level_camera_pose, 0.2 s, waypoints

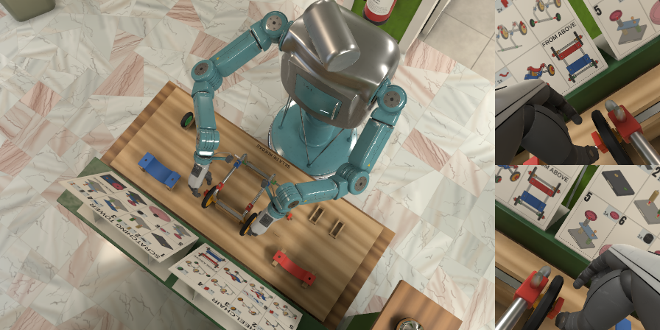R -147 1687 481, 15 98 -13, -62 -1 -78, 25, tips 15 19 124, 15 75 125, 6 44 72. L 39 1687 346, -17 98 11, 56 0 83, 22, tips 15 -21 124, 15 -74 126, 7 -43 71. Base. Camera 1808, 1 95 32, 100 -1 0
R463922370515598487438499422025t500500500i500500500m500500500 L510922336483598511556500583022t500500500i500500500m500500500 B500500500

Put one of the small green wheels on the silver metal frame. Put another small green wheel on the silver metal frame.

R460920374534591475440500420033t500495500i500504500m500500503 L513920335466591525558500581032t500506500i500494500m500499503 B500501500
